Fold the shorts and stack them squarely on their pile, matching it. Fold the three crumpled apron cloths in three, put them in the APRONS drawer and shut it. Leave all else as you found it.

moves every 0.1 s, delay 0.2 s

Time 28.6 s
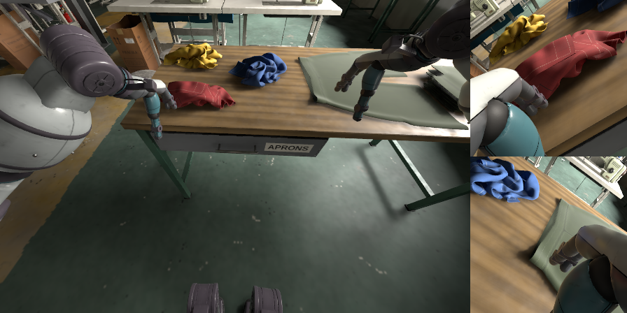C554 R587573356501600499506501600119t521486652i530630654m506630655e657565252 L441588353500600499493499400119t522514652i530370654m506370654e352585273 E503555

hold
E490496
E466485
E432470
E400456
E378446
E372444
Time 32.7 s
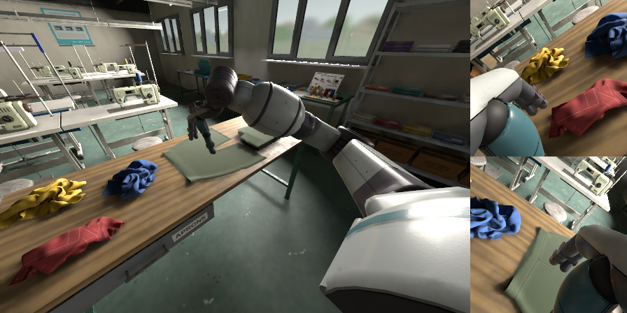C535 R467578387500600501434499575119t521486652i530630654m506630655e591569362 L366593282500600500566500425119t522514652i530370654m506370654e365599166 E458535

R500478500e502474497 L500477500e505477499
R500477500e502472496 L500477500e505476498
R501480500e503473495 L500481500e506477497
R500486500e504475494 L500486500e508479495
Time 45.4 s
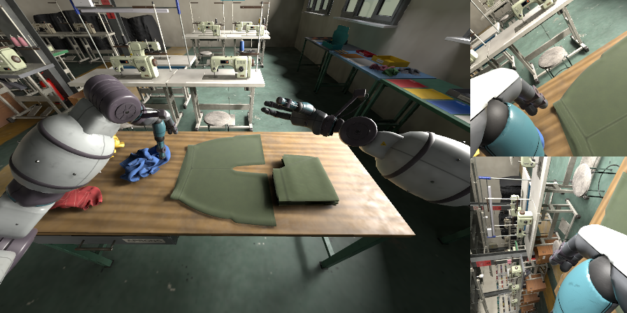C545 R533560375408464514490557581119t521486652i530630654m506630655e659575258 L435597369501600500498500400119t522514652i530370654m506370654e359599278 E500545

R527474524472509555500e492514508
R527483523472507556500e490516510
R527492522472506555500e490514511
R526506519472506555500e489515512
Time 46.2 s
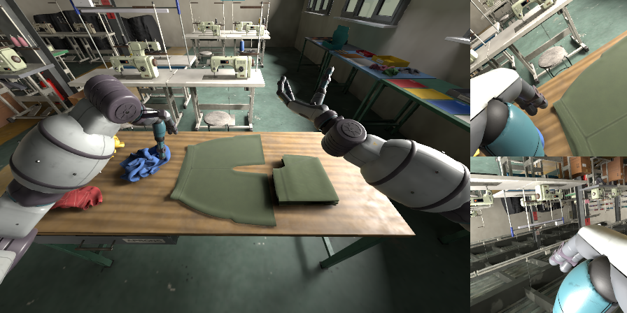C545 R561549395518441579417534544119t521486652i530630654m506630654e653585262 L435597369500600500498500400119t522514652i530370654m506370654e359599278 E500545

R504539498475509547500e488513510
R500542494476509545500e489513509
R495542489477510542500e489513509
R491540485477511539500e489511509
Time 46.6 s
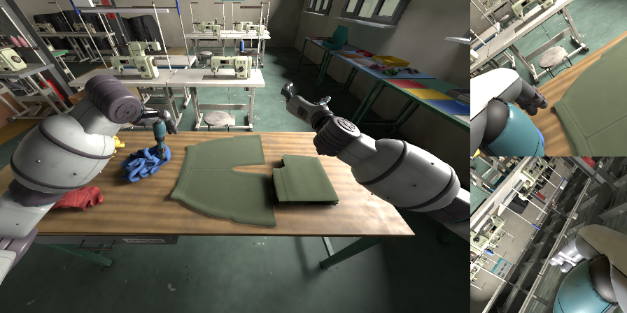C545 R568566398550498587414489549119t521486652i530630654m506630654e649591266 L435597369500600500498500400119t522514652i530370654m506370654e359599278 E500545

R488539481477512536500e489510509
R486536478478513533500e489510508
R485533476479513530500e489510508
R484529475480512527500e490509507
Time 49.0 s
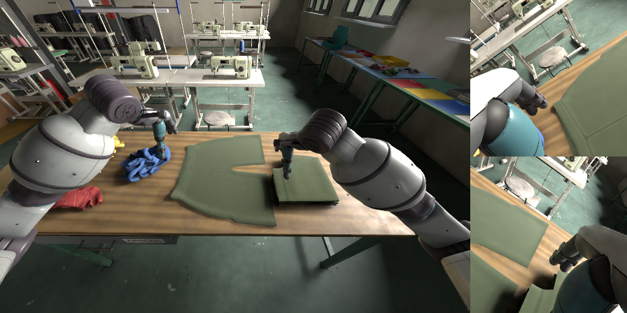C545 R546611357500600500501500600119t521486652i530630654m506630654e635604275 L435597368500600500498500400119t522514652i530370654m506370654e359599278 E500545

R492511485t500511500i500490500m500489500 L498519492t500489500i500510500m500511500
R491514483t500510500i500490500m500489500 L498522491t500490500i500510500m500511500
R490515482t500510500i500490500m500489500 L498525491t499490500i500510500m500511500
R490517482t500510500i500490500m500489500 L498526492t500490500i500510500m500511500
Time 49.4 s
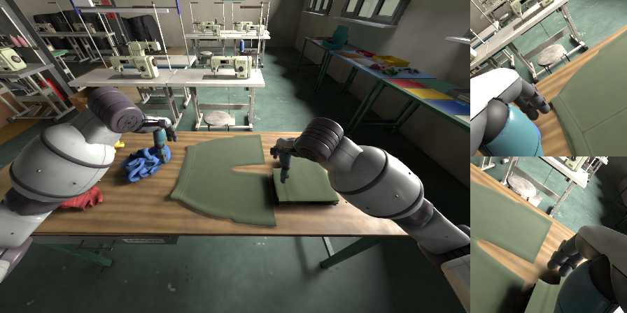C545 R543615352500600500501500600098t522499653i530617655m506618654e635606273 L435603366500600500498500400098t522501653i530383655m506382654e358601273 E500545

R490518482t500511500i500490500m500489500 L498526492t500489500i500510500m500511500
R492518483t500511500i500489500m500489500 L498526492t500489500i500511500m500511500
R492518483t500511500i500489500m500489500 L498526493t500489500i500511500m500511500
R493519484t500510500i500489500m500489500 L498527494t500490500i500511500m500511500
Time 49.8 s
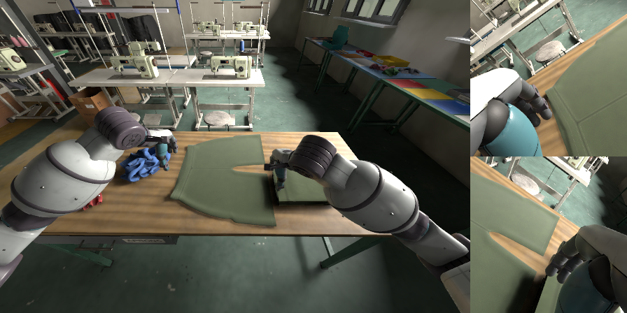C545 R539622344500600500501500600072t522511653i530604655m506604654e634610269 L434614362500600500498500400072t522489653i530396655m506396654e355604266 E500545

R494519485t500509500i500495500m500495500 L498527494500499500500t500491500i500505500m500505500
R495520486t500502500i500496500m500496500 L498527495t500498500i500504500m500504500
R495520486t500502500e503504487 L498526496t500498500
R496520487i500497500 L499526497i500503500m500501500
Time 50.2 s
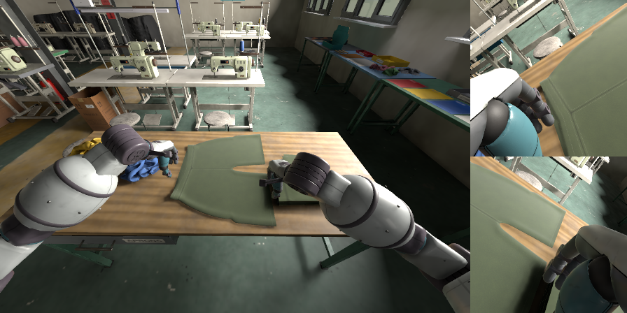C545 R536629338500600500501500600049t522523653i530593655m506593654e634614264 L433625360500600500499500400049t521477653i530407655m506407654e354606259 E500545

R497520487t500508499i500493499m500497499 L499526497t500492499i500507499m500503499
R497522488t500502500i500499500m500499500 L499527497t500498500i500501500m500501500
R497522489i500502500 L499527498i500498500
R498524489 L499527498
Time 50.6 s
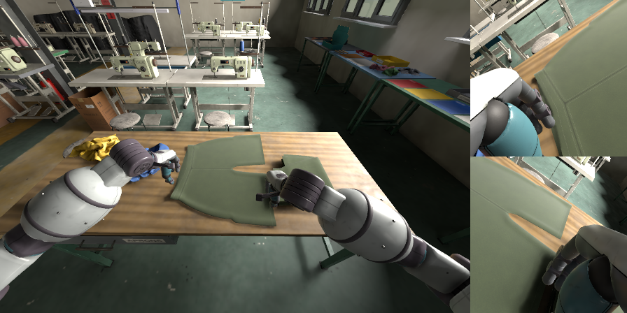C545 R534638333500600500501500600041t522527653i530587654m506590654e634616259 L432636358500600500499500400041t522473653i530413654m506410654e354609253 E500545

R498524490m500501500 L499527498m500499500
R499522491 L499525499e500504492
R499519493 L499521499
R500516495 L500516500
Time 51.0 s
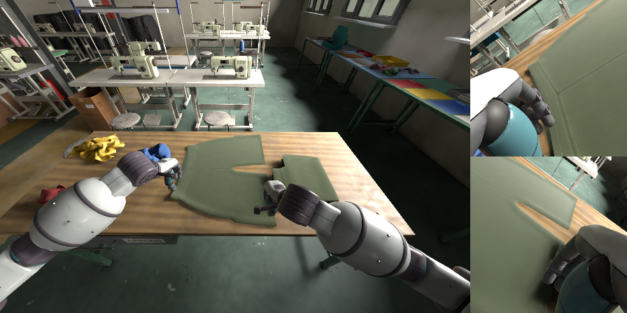C545 R533647328500600500501500600044t522526653i530591655m506591654e635619252 L432647357500600499499499400044t521474653i530409655m506409654e354612249 E500545

R500512496 L500512500
L500507500
hold
L500500500
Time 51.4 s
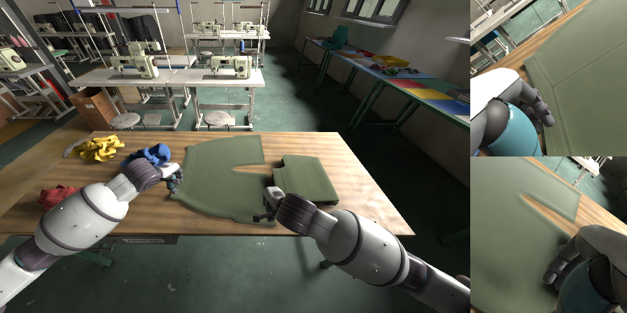C545 R533653326500600500501500600045t522526653i530591655m506591654e635620248 L432653357500600500499500400045t521474653i530409655m506409654e355613246 E500545

hold
R500501500 L500501500
R500505500 L500504500
R500508500 L500508500
R500510500 L500511500
R500510500 L500511500
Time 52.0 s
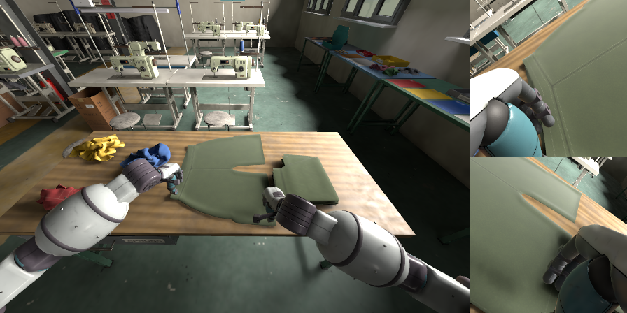C545 R533655326500600500501500600045t522526653i530591655m506591654e635621247 L432654357500600500499500400045t521474653i530409655m506409654e355614246 E500545

R500511500 L500511500
R500510500 L500510500
R500507500 L500508500
R500505500 L500505500
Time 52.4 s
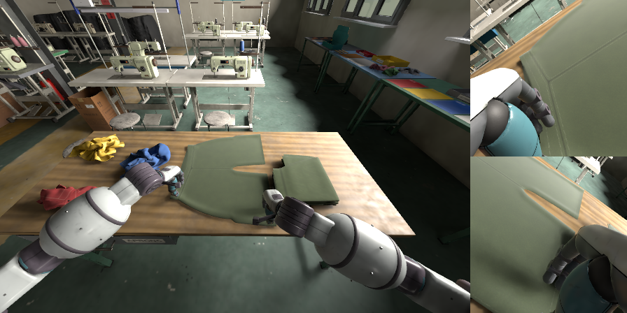C545 R533658326500600500501500600045t522526653i530591655m506591654e635621246 L432658357500600500499500400045t521474653i530409655m506409654e355615245 E500545

R500503500 L500503500
R500503500 L500503500
R500503500 L500503500
R500503500 L500503500
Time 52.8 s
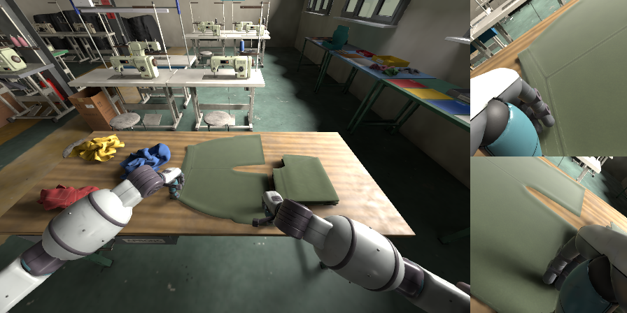C545 R533661326500600500501500600045t522526653i530591655m506591654e635622245 L431661357500600500499500400045t521474653i530409655m506409654e356616244 E500545

R500503500 L500503500
R500503500 L500504500
L500504500
R500503500 L500504500
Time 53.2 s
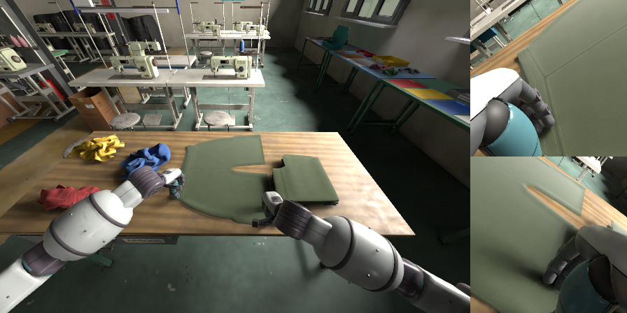C545 R533662326500600500501500600045t522526653i530591655m506591654e634622244 L431662357500600500499500400045t521474653i530409655m506409654e356616244 E500545

Lt500501500
Rt500499500
Ri501499500
R500503500 Li500501500
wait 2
Rt500503500i500497500m500497500 Lt500497500i500504500m500503500
Rt500505500i500495500m500496500 L500503500t500496500i500506500m500504500
Rm500495500 Lm500504500
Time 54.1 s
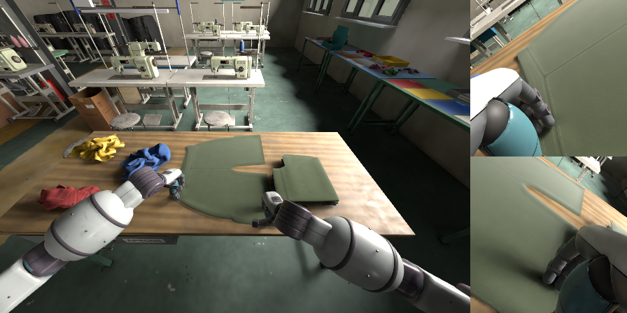C545 R533662327500600500501500600045t522525653i530591655m506591654e634622245 L431663357500600500499500400045t521474653i530410655m506409654e356616244 E500545

Rt500504500i500495500m500495500 Lt500496500i500506499m500504500
Rt500504500i500495500m500495500 Lt500496500i500507499m500504500
Rt500504500i500495500m500495500 L500503500t500496500i500506500m500504501
Rt500504500i500495500m500495500 Lt500496500m500504501
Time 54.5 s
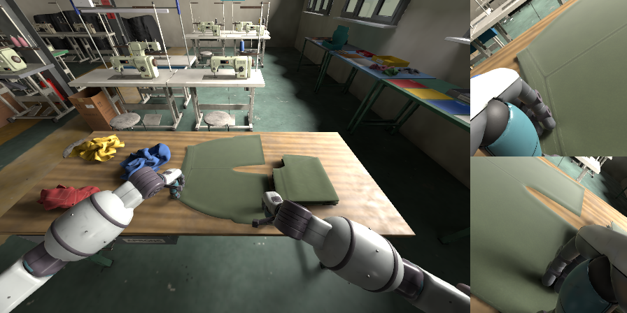C545 R533662326500600500501500600036t522530653i530586655m506586654e634622244 L431663357500600500499500400036t521471653i530415655m506414654e356616244 E500545

Rt500504500i500494500m500495500 Lt500495500i500505500m500504500
Rt500505500i500494500m500495500 Lt500495500i500506500m500505500
R500503499t500505500i500494500m500494500 Lt500495500i500507500m500505500
Rt500505500i500494500m500494500 L500504499t500495500i500507500m500505501
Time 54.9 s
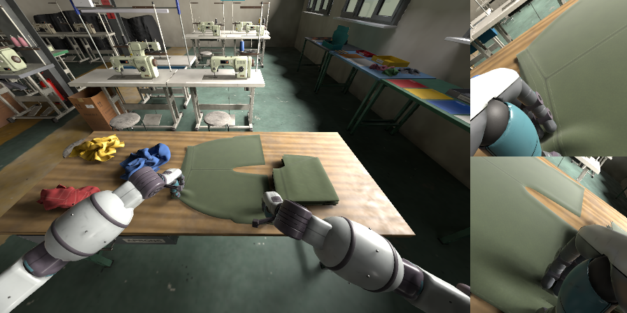C545 R533662327500600501501499600026t522534653i530580655m506580655e634622244 L432663357500600500499500400026t521467653i530421655m506419654e356616244 E500545

Rt500505500i500493500m500494500 Lt500494500i500508499m500505500
R500503500t500505499i500493499m500494499 Lt500494500i500508499m500505500
Rt500506499i500492499m500494499 L499504500t500494499i500508499m500505500
Ri500493499m500494499 L499503500t500493499m500505500
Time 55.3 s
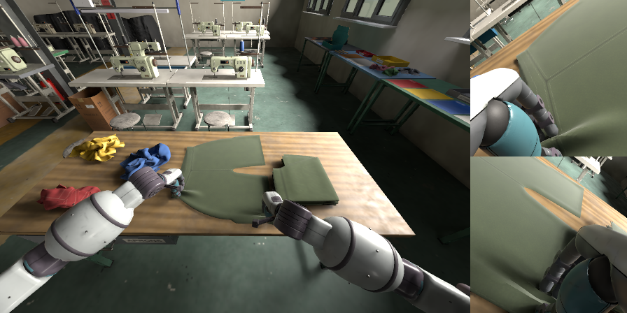C545 R533661326500600501501499600016t522538654i530575655m506575655e634622245 L432663357500600500499500400016t521463654i530427655m506425654e356616244 E500545

Rt499500500i500499500m500495500 Lt500493499i500507499m500505500
Rm500495500 Li500506500m500504501
Rm500494500 L499504500t499499499i500506499m500505500
R500503499m500494500 Li500501499m500505500
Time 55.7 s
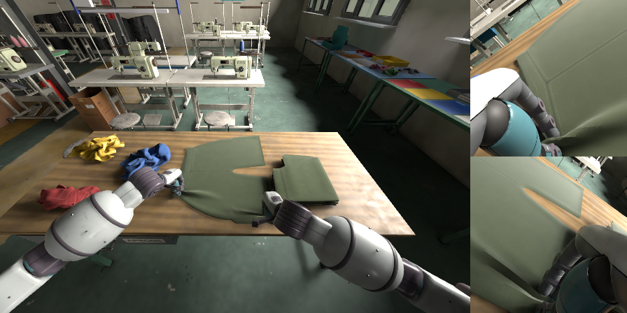C545 R533661326500600500501500600010t521539654i530570655m506570655e634622245 L432663357500600500499500400006t522459654i530433655m506431654e356616244 E500545

Rt501509498i500495498m500497498 Lt500490497i500507497m500502498
Rt502523493i499485495m500494496 L500503499t502475493i499516494m500505497
Rt504535487i499478491m500490494 Lt504463486i498524490m500509495
R501503501t504535485i499478490m501488494 L499503501t505461484i498526488m500511495
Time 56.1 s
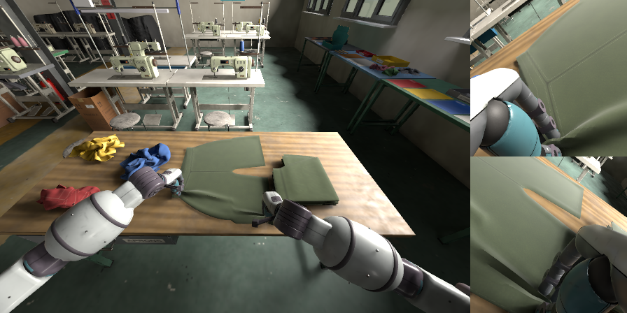C545 R533661326500600500501500600007t521540653i530569654m506566655e634622245 L432663357500600500499500400004t522459653i530435655m506434654e356616244 E500545

R501503502t504532486i499478490 L499504502t505462483i498526487m501511494
R501503503t504532486 L499504503t505461483i497526487m501511494
R501504504i500477490m500490495 L499504504i498527487
R501504504t504532485m500489494 L499504504
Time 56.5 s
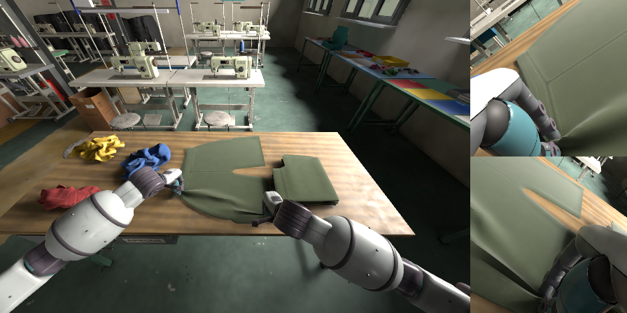C544 R533661327500600500501500600000t522547652i529567654m507564653e634622245 L432663358500600500499500400001t521457653i530436655m506434654e357617244 E500545

R501503504t504533485i501476489 L499504504m501512494
R501504504m501489495 L499504504
R501504505i502476489 L499503505
R500503505t503534485i499476489 L499504505
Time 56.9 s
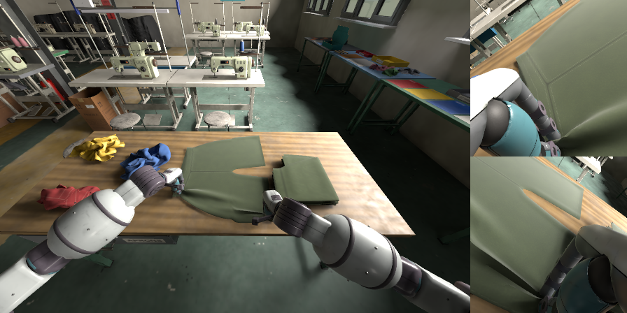C544 R533661328500600500501500600000t523547652i530566654m505561652e634622246 L432663359500600500499500400001t521457653i530436655m505435654e357617245 E500545

R500503505t503534485 L499504504
R500504504i498475489m502492496 L499504504
R500504504t503534484 L499504504
R501503504t503535484i499474488m502491495 L499503504
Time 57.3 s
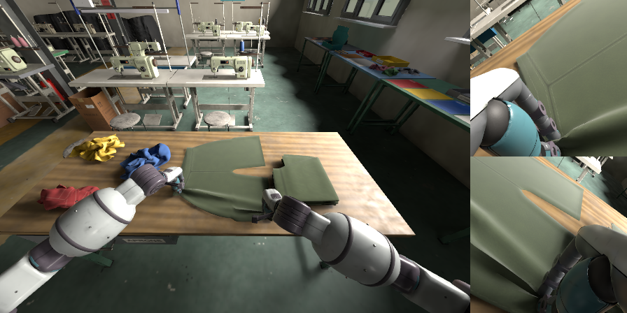C544 R533661329500600500501500600000t523548652i529567655m505559652e634622246 L432663360501600500499500400001t521457653i530436655m505435654e358617246 E500545

R501503505 L499504504
hold
R500504502
Rm500490495
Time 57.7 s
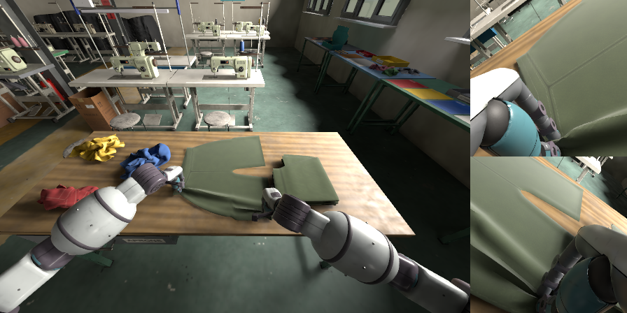C545 R533661331500600500501500600000t524547653i531565655m507559653e633622247 L432663362501600500499500400001t521457653i530436655m505435654e358618247 E500545

hold
hold
R500503501
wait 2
R500497502 L499500502
R500490503 L499495503499500501500
R500481506499500500500 L500489505
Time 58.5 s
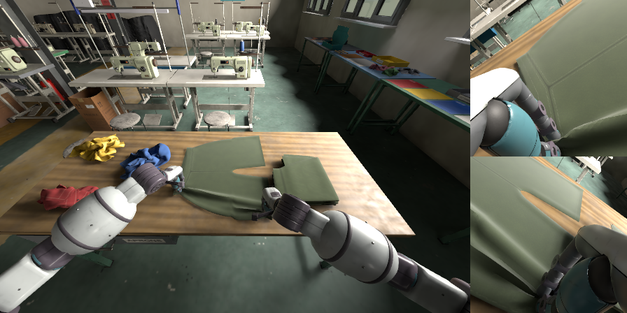C544 R533661331500600500501500600000t524547653i531565655m507559653e633622247 L432663362501600500499500400001t521457653i530436655m505435654e358618247 E500545

R500475507498500500500 L500483505499500500500
R501470510498499500500 L500481505498500500500
R500468511498499500500e497492523 L500480506497500501500
R500468516498500499500e495492526 L500481508
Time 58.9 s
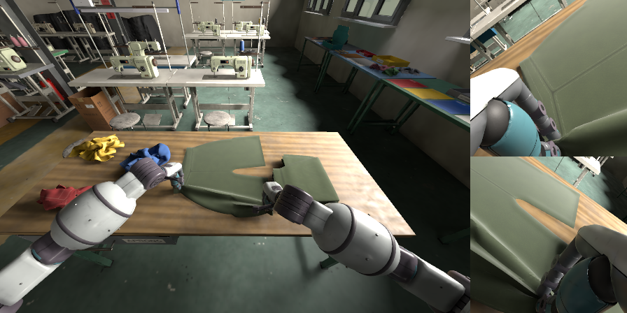C545 R533652333500600498501502600000t524547653i531566655m507559653e633621251 L432658363500600498499498400001t521457653i530436655m505435654e358617249 E500545

R500470519e492493527 L500482511498500500500
R500472522498500500500 L500484512498500500500t505461483
R500473524498500500500 L500485513497500500500
R500475527498500500500 L500487514i498528487
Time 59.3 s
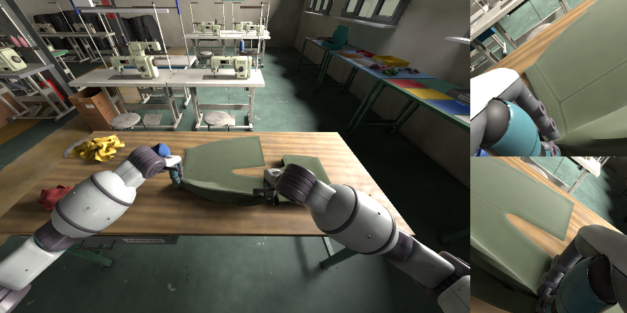C545 R533640339500600496501504600000t524547653i531566655m507559653e631619261 L432650367499600495499495400001t521457653i530436655m505435654e359615255 E500545

R499477528498500500500 L500488515498500500500
R500479530 L500489515498500500500
R500480531499500500500 L500489516498500500500t505460482m502512494
R500483531499500500500 L500490517
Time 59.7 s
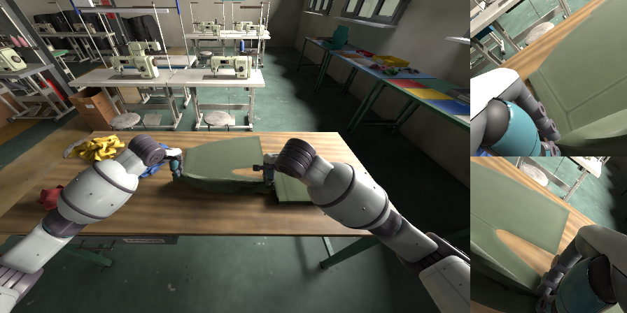C545 R533629350500600493501507600000t524547653i531565655m507559653e626616272 L432645372499600492499492400001t521457654i530437655m505435654e362614262 E500545

R500484532499500500500e490489525 L500491517498500500500
R500486533499500500500 L500492517
R500487534499500500500 L500492517498500500500
R500489534499500500500 L500493518
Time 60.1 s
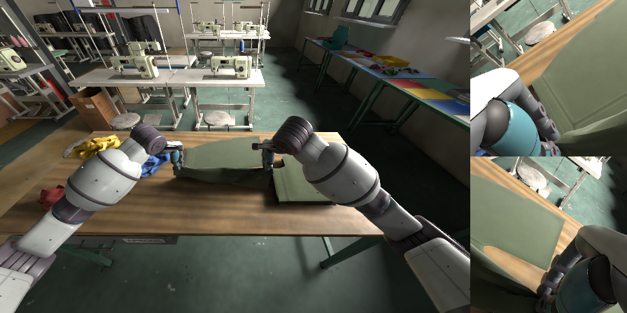C545 R534622363501600491500509600000t524547653i531565655m507559653e622613282 L432640379499599489499489401001t521457654i530437655m507435654e365613270 E500545

R500490534499500500500 L500495518499501500500
R500492535 L500496518499501500500
R500493536499500501500 L499496518498500500500
R500495536 L500496519
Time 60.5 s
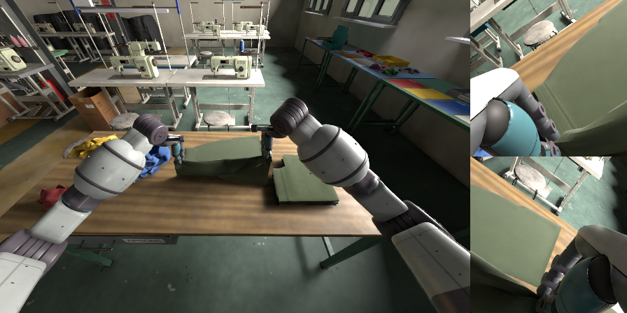C545 R534617379501599489500511599000t524547653i531565655m507559653e615608293 L432638387499599487499487401001t521457654i530437655m507435654e370612278 E500545

R500497535499500500500 L501498519499500500500e508494516
R500499535 L500499518499500500500
R499500536500500500500 L499499518499500500500
R500502536500501500500e487490516 L500501518498500500500
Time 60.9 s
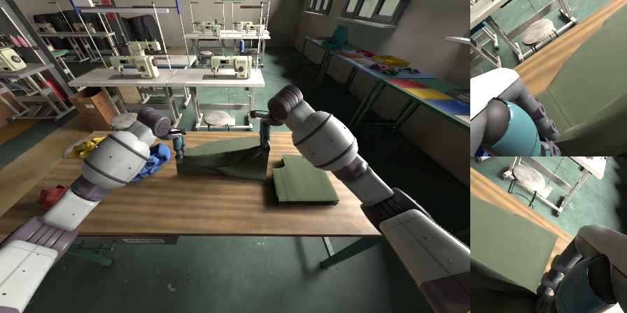C545 R534616392500599486500514599000t524547653i531565655m507558653e610605299 L432637394499599485499485401001t521457654i530437655m507435654e373610283 E500545

R500504535500501500500e486489516 L500501519
R501506535500500500500 L500502518499500500500
R499507535499500500500 L500503518499500500500
R500508535 L500504518499500500500
